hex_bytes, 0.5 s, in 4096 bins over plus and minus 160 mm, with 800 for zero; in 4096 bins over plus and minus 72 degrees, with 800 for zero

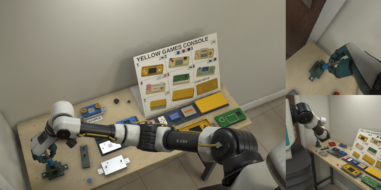R -316 1055 481, 1 100 1, -84 1 -55, 9, tips 16 35 124, 23 58 125, 5 58 125, -9 40 59, -21 40 54. Base. Camera 1993, 3 80 60, 100 -4 0

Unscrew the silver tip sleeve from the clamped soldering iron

7FE8097FD7FC7F243DFFF8008008008008008008008008007F48097FC7FB80B7E8800800800
